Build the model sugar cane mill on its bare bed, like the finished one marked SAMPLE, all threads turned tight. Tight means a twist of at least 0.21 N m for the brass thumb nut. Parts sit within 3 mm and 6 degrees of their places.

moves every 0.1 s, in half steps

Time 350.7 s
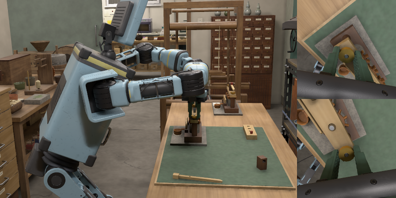C514 R546634686500600499592500461029e534576611 L554634737500600499556500417029e491566779

R500500500
R500500500500508500500
R500500500501544498500e498492499
R500500500501584498500
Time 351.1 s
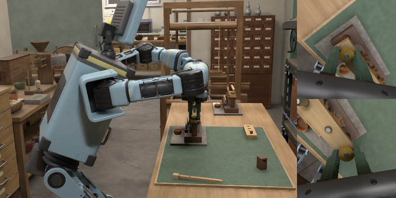C514 R546634686500600499580500441029e534575610 L554634737500600499556500417028e491566779

R500500500501600498500
R500500500500604500500
R500500500500604500500e499488502
R500500500498606499500
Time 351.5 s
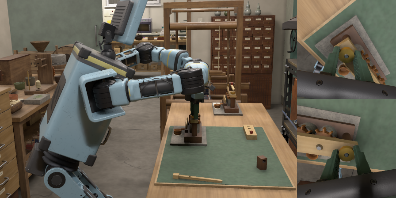C514 R546634686499600500515500401029e533574610 L554634737500600499556500417028e491565779

R500500500500606497500
R500500500500604497500 L500500500500508500500
R499500502500604500500 L500500500500544500500
R499500502500604500500e499486502 L500500500500582500500e502510504
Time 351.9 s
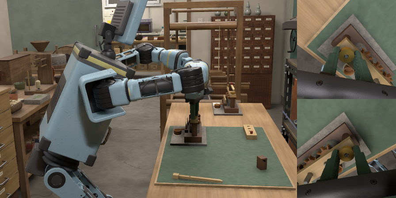C514 R546634686499600500440500420029e533573610 L554634737500600499535499406028e491566779

R499500502500604500500 L500500500499600502500
R499500502501606498500 L500500500500604503500e500510500
R502500501501606498500 L500500500502602501500
R502500501501604498500 L499500502500602500500
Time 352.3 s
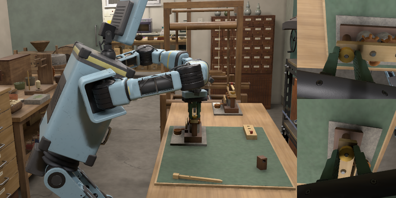C514 R546634686499600501401499487029e533570610 L554634737499600500460499409028e491569780

R502500501500604497500e497484503 L499500502500604500500e504508501
R502500501500606497500 L499500502502604501500
R502500501500604497500 L499500502502604501500
R502500501500604497500 L500500503502604501500e503508500
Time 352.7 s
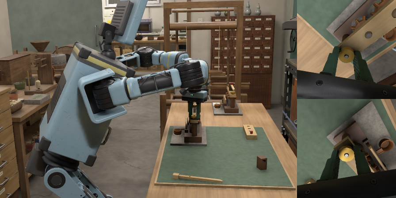C514 R546634686500600501421499562029e532567611 L554634737499600500406499465028e491571780

R502500501500604497500e496482507 L500500503502602501500
R502500501500606497500 L500500503502602501500
R503500500498604499500 L500500503502604501500
R503500500498606499500 L500500503502604501500e503508500
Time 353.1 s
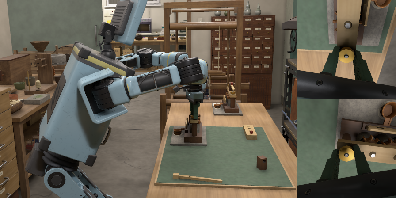C514 R546634686500600500489500599029e531564611 L554634737500600501409500541028e491573781

R503500500498606499500 L500500503502604501500
R503500500498604499500e493480508 L500500503502604501500e500504500
R503500500498604499500 L500500503502604501500
R503500500498598499500 L502500501502596501500
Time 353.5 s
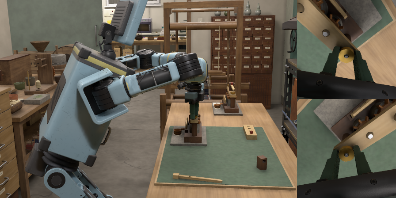C514 R546634686500600500562500579029e530561613 L554634737501600500464500593029e491575782

R503500500498562499500 L502500501502560501500
L500500500502524501500
R502500501500506500500
hold
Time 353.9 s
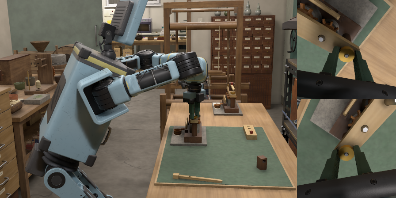C514 R546634686500600499575500566029e530560613 L554634737501600501481499598029e491576781

R500498503500502500512 L499500502500502500512
Le500494500
R500500500
hold
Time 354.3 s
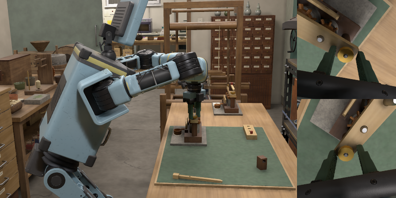C514 R547634686500600499576500565041e530560613 L554634737501600501481499598041e491575782

R501496498501498498500 L501494498
R503478497 L500476500
R509462487500494500500 L496452502500498500500
R530478459500484500503e494490464 L481438516500492500500
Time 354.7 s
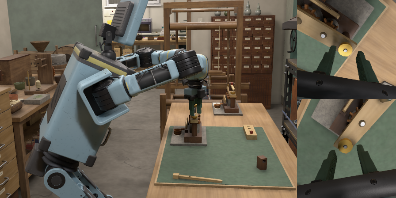C514 R548629684501600500573499568041e529558611 L553627738501600501480499598041e491573782

R549508434500474503500 L464438532500484500500
R559522422500468503500 L447452549500474500500
R561524420500466500500 L435474560499468502500e440480567
R559520422500468500500 L430478566499466502500
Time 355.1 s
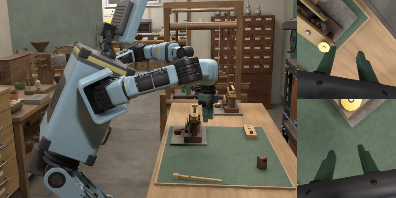C514 R561633667500600500555500584044e529562599 L541618749501600501461500592041e481566793

R559520422500468500504 L425478565499466502500
R561524420500468500500 L425480565499464502500
R561522420500468500500 L427480566500464500500
R559522422500466500500 L427480566502466501500
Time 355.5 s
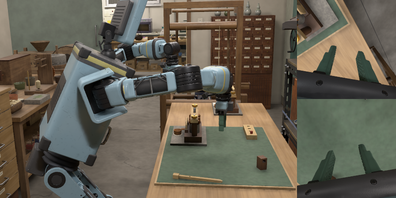C514 R575638649500600500533500594048e528568590 L525613764501600500438500578041e464566807

R559522422500466500503 L427478566500466503500e420500544
R559522422500468500500e497518482 L427480566499466502500e416500539
R561522420500468497500 L428480565500466500500
R559520422500466497500 L435482557500470500500
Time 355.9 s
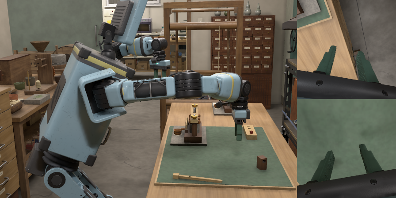C514 R588643632500600500509500600051e527573585 L509609778501600500420500560041e446567816

R559522422500466500504 L445486548499476502500
R562522422500468500500 L465490531500484503500
R560520425500468500500 L483494517502492501500
R551516438498474499500 L495498506
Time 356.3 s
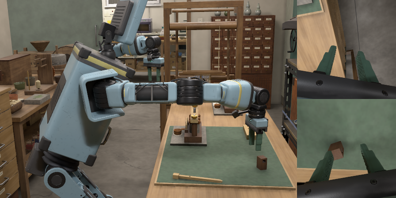C514 R601648615499600500485500599055e529580588 L502607784500600500414500551041e436569819

R536512455498480499500
R523508473498486499500
R512504486
R505500494501498498500
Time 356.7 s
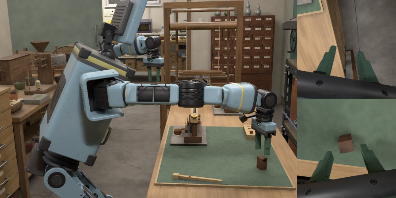C514 R605650609500600500477500597055e531583592 L502607784500600500414500551041e436569819

hold
hold
hold
hold
hold
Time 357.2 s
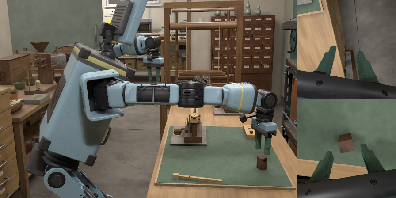C514 R605650609500600500477500597055e531583592 L502607784500600500414500551041e436569819

R500520500499500502500 L500500500500498500500
R497538500
R497550500
R501548498498500499500
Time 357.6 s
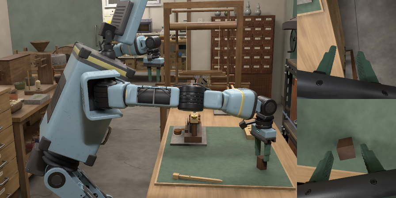C514 R605658609499600500477500597055e531587593 L502607784500600500414500551041e436569819

R500538500
R502524501
R500512500
R500504500
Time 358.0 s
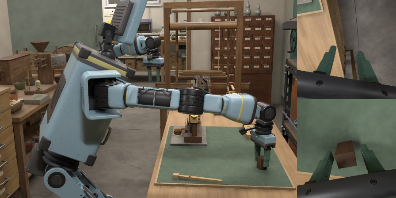C514 R605663609499600499476501597055e531590594 L502607784500600500414500551041e436569819

hold
R500500500500500500460
R500500500500500500460
R500500500500500500460
R500500500500500500460
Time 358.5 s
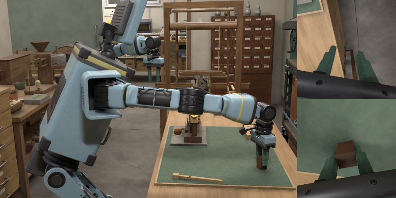C514 R605663609500600499476501597032e531590594 L502607784500600500414500551041e436569819

hold
hold
R499496502
R494476510
R486456525500502500500
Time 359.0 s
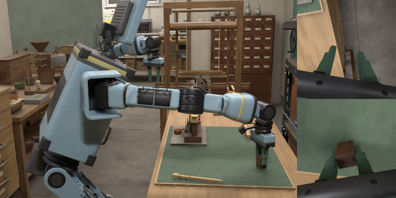C514 R604661610500600499476501597032e531589593 L502607784500600500414500551041e436569819

R471452552500506500500
R458458577502510501500e495456485
R453462589502510501500
R450462592500510500500
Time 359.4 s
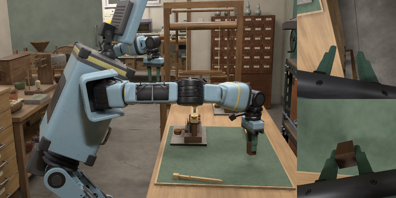C514 R596651625500600500482500598032e530580589 L502607784500600500414500551041e436569819

R450462592499510502500
R451460590502508501500
R453462591502508501500
R451462590502510501500
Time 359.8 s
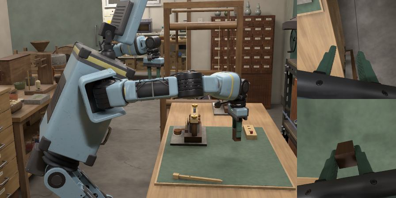C514 R586642645500600500489500599032e530574593 L502607784500600500414500551041e436569819

R451462590500510500500e506468539
R451462590500510500500e505468546
R454462590500510500500e505472552
R453464589500510503500e503476552
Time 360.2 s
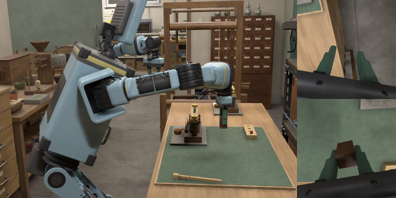C514 R575634665500600500497500600032e531567602 L502607784500600500414500551041e436569819

R453458591502508501500
R453460591500508500500
R453462589500510500500
R453462589500510500500
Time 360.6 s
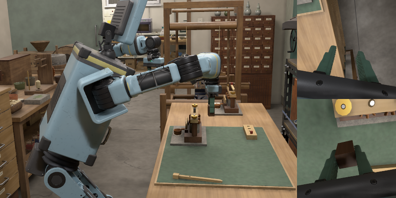C514 R564625685499600500504500600032e531562616 L502607784500600500414500551041e436569819

R451462590500510500500
R453464591501510498500
R454474590501508498500
R458488583500508500500
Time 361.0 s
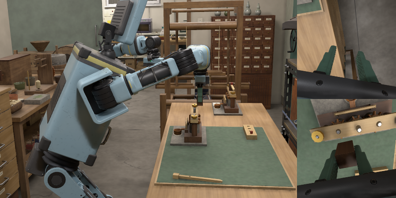C514 R554618705500600500511500599032e528558632 L502607784500600500414500551041e436569819

R473514553502506501500
R489534522
R497528503
hold
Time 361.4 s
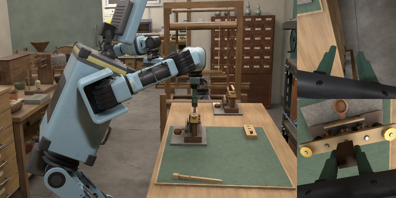C514 R550622712499600501514500599032e528561638 L502607784500600500414500551041e436569819

hold
R500500500
hold
R501506498498500499500
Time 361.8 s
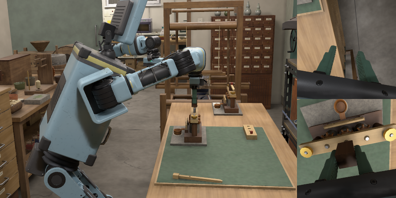C514 R550622712499600501514499599032e528561638 L502607784500600500414500551041e436569819

R501510498e497496503
R502512501498500499500
R500514500
R500520500
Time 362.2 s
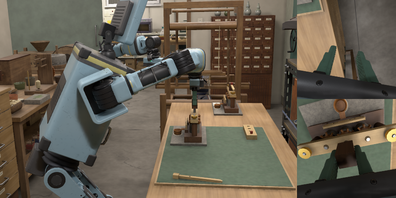C514 R550625712500600500514500599032e527561639 L502607784500600500414500551041e436569819

R501522498
R500522500
R500522500
R500514500
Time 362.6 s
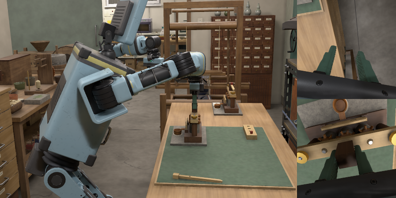C514 R550630712500600500514500599032e528563639 L502607784500600500414500551041e436569819

hold
hold
R500500500500500500512
hold
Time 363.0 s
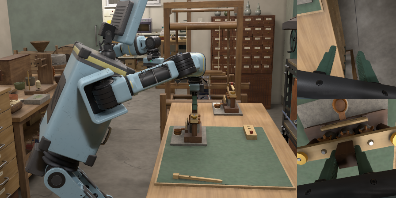C514 R550630712500600500514500599039e528563639 L502607784500600500414500551041e436569819

hold
hold
R500486500
R500462500
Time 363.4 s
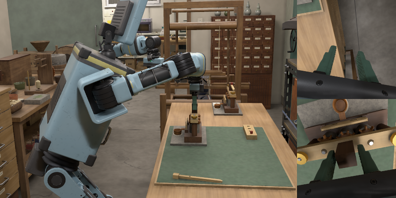C514 R550629712500600500514500599044e528563639 L502607784500600500414500551041e436569819

R500440494501498498500
R496430483500494500500
R494440476500484500500
R495466475500472500500
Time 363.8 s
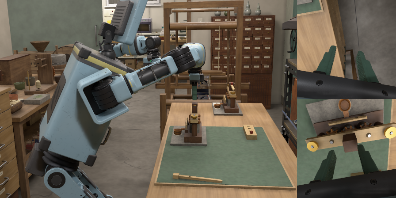C514 R549616709501600500508500600044e527556635 L502607784500600500414500551041e436569819

R495488472500466500500 L500500500
R495496469500462500500
R493498468499462502500
R493498465499462502500
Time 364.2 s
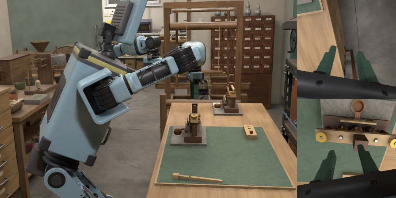C514 R548614703501600500480500598044e528556628 L502607784500600500414500551041e436569819

R493500462500462500500
R493502462500462500500
R493502462500464500500
R493500462500464500500
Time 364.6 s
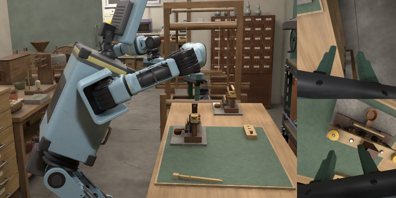C514 R547614694501600501453500588044e529557618 L502607784500600500414500551041e436569819

R494500464500462500500e500500463
R493500465499462502500e499500465
R492500464499462502500e499502465
R493500462500462500500
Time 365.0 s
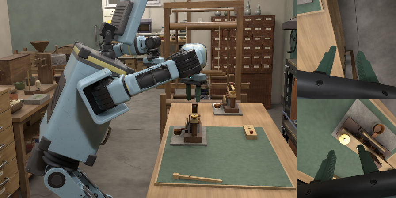C514 R545614686501600501429500571044e529557610 L502607784500600500414500551041e436569819

R493500462500464500500
R493500462500464500500
R494500464500462500500
R493502465500462500500
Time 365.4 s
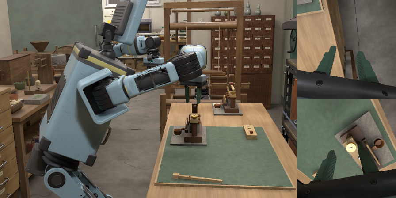C514 R544614678501600501412500548044e528559601 L502607784500600500414500551041e436569819

R492502464499462502500
R493500462499462502500
R493500462500464500500
R493500462500464500500e489502461
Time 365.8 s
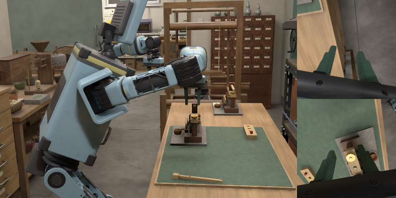C514 R542614670501600501402501521044e527561593 L502607784500600500414500551041e436569819

R494500464502462501500
R493500465502462501500
R492500464499462502500
R493500462500462500500
